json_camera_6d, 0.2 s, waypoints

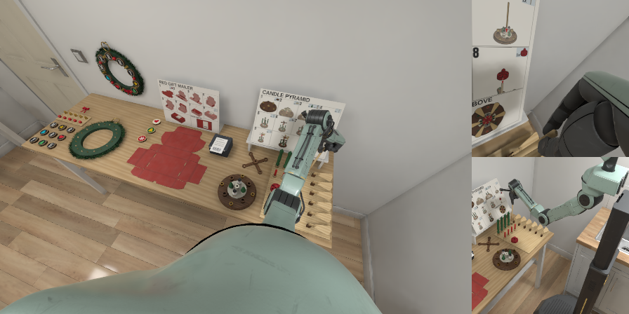R 413 -35 879, 0 60 80, 97 -18 13, 0, tips 19 46 148, 21 70 150, 8 53 80, -13 49 71. Base. Camera 936, 0 -60 -80
{"arm": {"position": [0.413, -0.035, 0.879], "rotation": [-0.224, -0.783, 0.580, 0.975, -0.180, 0.133], "gripper": 0.000, "thumb": [0.019, 0.046, 0.148], "index": [0.021, 0.070, 0.150], "middle": [0.008, 0.053, 0.080], "ring": [-0.013, 0.049, 0.071]}, "base": [0.000, 0.000, 0.000]}

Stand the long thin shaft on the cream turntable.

{"arm": {"position": [0.345, -0.047, 0.834], "rotation": [-0.293, -0.768, 0.569, 0.956, -0.235, 0.174], "gripper": 0.000, "thumb": [0.020, 0.059, 0.144], "index": [0.023, 0.058, 0.145], "middle": [0.008, 0.054, 0.076], "ring": [-0.013, 0.050, 0.069]}, "base": [0.001, 0.000, 0.001]}
